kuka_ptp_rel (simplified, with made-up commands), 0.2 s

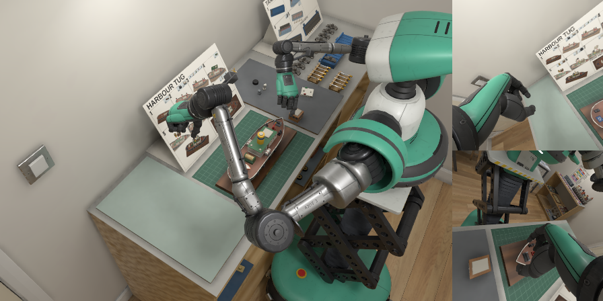R joints 58 44 -55 104 104 -97 -79, 371 -112 135, 0 1 -100, -70 71 1, 39, tips 15 10 124, 15 84 125, 6 44 74, -10 41 66, -21 39 59. L joints 62 69 -22 110 72 -97 27, 473 354 365, -1 -1 -100, -100 0 1, 9, tips 15 -30 124, 15 -64 125, 6 -43 74, -10 -40 66, -22 -39 59. Torso joints 291. Base. Camera -7 900 1155, 35 -53 -77, -84 -55 0

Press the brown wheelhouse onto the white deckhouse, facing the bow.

R: PTP_REL {A1 1.01, A2 0.64, A3 -2.61, A4 -2.39, A5 -0.18, A6 -6.61, A7 -13.41}
R: GRIP(38.6)
L: PTP_REL {A1 -0.11, A2 0.07, A3 0.03, A4 0.05, A5 0.03, A6 0.07, A7 0.02}
L: GRIP(9.4)
